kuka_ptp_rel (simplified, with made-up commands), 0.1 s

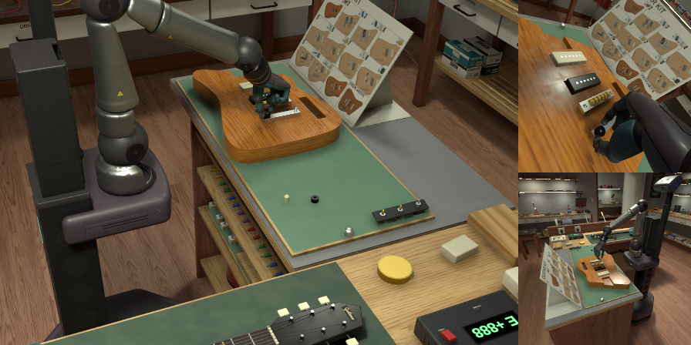R joints -16 -1 -18 120 34 33 -55, 451 60 946, 0 0 -100, 87 49 0, 13, tips 15 27 124, 15 67 125, 6 43 74, -10 40 66, -21 39 60. Torso joints 558. Base. Camera -184 -1321 1831, 33 74 -58, 92 -39 2

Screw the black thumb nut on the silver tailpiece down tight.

PTP_REL {A1 1.69, A2 3.05, A3 -0.36, A4 -3.09, A5 2.11, A6 7.48, A7 -10.12}
GRIP(12.3)
